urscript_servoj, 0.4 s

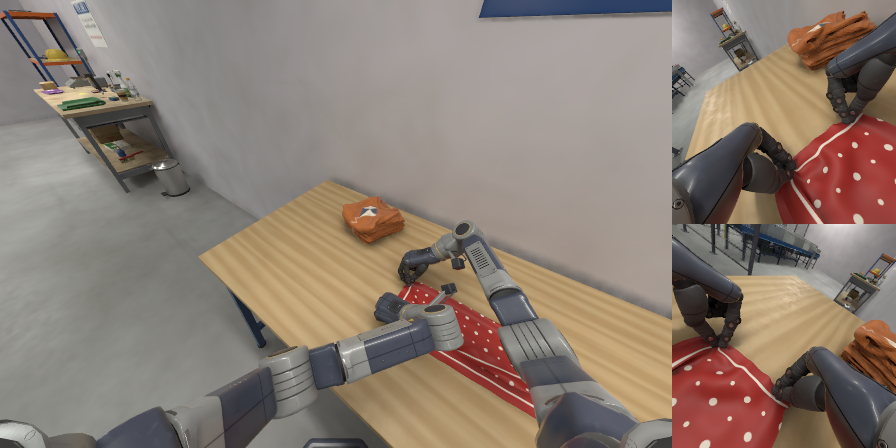R joints 33 57 -47 39 78 -88 -73, 561 -243 838, -20 10 -97, 35 94 3, 0, tips 14 44 125, 24 45 124, 6 55 126, -10 40 61, -21 39 56. L joints -41 46 -41 56 -12 -100 116, 448 -168 837, 17 -15 -97, -73 -69 -2, 0, tips 14 -40 124, 24 -47 124, 7 -50 125, -10 -40 63, -21 -39 57. Torso joints 594. Base. Head 0 40. Camera 117 -1 1465, 76 0 -65, 0 -100 0
servoj([0.5840, 0.9865, -0.8135, 0.6864, 1.3558, -1.5369, -1.2798]) # right
rq_move(255) # right
set_thumb([0.014, 0.044, 0.125]) # right
set_index([0.024, 0.045, 0.124]) # right
set_middle([0.006, 0.055, 0.126]) # right
set_ring([-0.010, 0.040, 0.061]) # right
set_little([-0.021, 0.039, 0.056]) # right
servoj([-0.7121, 0.8024, -0.7072, 0.9824, -0.2092, -1.7413, 2.0300]) # left
rq_move(255) # left
set_thumb([0.014, -0.040, 0.124]) # left
set_index([0.024, -0.047, 0.124]) # left
set_middle([0.007, -0.050, 0.125]) # left
set_ring([-0.010, -0.040, 0.063]) # left
set_little([-0.021, -0.039, 0.057]) # left
set_torso([0.594])
set_base([0.000, 0.000, 0.0000])
set_head([-0.0013, 0.7006])

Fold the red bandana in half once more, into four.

servoj([0.5899, 0.9880, -0.8138, 0.6942, 1.3497, -1.5455, -1.2708]) # right
set_thumb([0.021, 0.088, 0.100]) # right
set_index([0.016, 0.029, 0.115]) # right
set_middle([0.004, 0.029, 0.112]) # right
set_ring([-0.010, 0.041, 0.057]) # right
set_little([-0.021, 0.040, 0.053]) # right
servoj([-0.7159, 0.8075, -0.7049, 0.9855, -0.2054, -1.7533, 2.0254]) # left
set_thumb([0.021, -0.081, 0.100]) # left
set_index([0.016, -0.028, 0.114]) # left
set_middle([0.004, -0.032, 0.113]) # left
set_ring([-0.010, -0.040, 0.059]) # left
set_little([-0.021, -0.039, 0.054]) # left
set_base([0.000, 0.000, 0.0005])
